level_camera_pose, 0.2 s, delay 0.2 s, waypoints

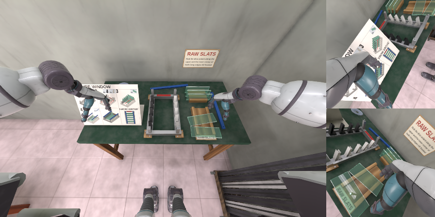R 348 574 385, 10 96 -25, -35 27 90, 103, tips 22 -2 153, 34 120 155, 9 122 154. L -364 504 330, -20 91 -37, -43 -42 -80, 119, tips 22 14 152, 34 -129 154, 9 -130 155. Base. Head 0 54. Camera 728, 0 81 58, 100 0 0
R587643346510596475465527590103t500500500i500500500m500500500 L409626332480591463457458420119t500500500i500500500m500500500 B500500500 E500500

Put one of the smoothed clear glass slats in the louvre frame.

R578662351501600497480503598092t500505500i500496500m500493500 Li499500500
